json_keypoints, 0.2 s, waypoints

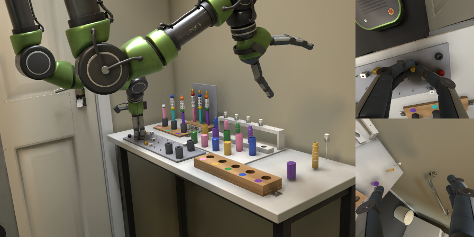R 578 -348 300, 78 -24 -58, 47 -39 79, 126, tips 0 -75 146, 12 74 147, -12 74 147. L 470 271 25, 0 0 -100, 35 93 0, 2, tips 0 10 145, 12 -8 146, -12 -11 147. Base. Camera -174 -952 416, 55 80 -24, 81 -58 -7
{"right": {"points": [484.3, -320.2, 368.9, 544.1, -320.0, 241.8, 612.3, -376.9, 357.8], "thumb": [0.0, -74.9, 145.6], "index": [11.5, 73.7, 146.7], "middle": [-11.5, 73.7, 146.7]}, "left": {"points": [470.5, 271.1, 145.2, 474.1, 281.7, 25.2, 466.2, 260.8, 25.2], "thumb": [0.0, 10.1, 145.0], "index": [11.5, -8.1, 146.4], "middle": [-11.5, -10.6, 146.8]}, "base": [0.0, 0.0, 0.000]}

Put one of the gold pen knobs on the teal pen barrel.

{"right": {"points": [484.5, -320.1, 368.8, 544.3, -319.9, 241.7, 612.5, -376.9, 357.6], "index": [11.5, 73.6, 146.8], "middle": [-11.5, 73.6, 146.8]}, "left": {"points": [470.4, 270.5, 148.6, 473.6, 280.1, 28.6, 466.5, 261.4, 28.6], "thumb": [0.0, 4.2, 143.1], "index": [11.5, -4.3, 144.9], "middle": [-11.5, -4.5, 144.2]}, "base": [0.0, 0.1, 0.000]}
